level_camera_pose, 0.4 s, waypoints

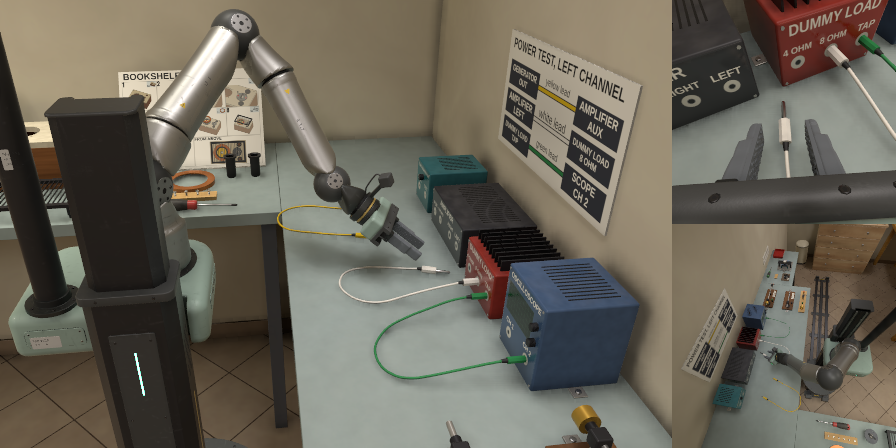R 167 623 1067, 79 58 -20, -24 0 -97, 38. Camera 681, 0 47 88, 100 0 0
R542656517579558480476500403038

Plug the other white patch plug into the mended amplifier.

R547665515579558480476500403029
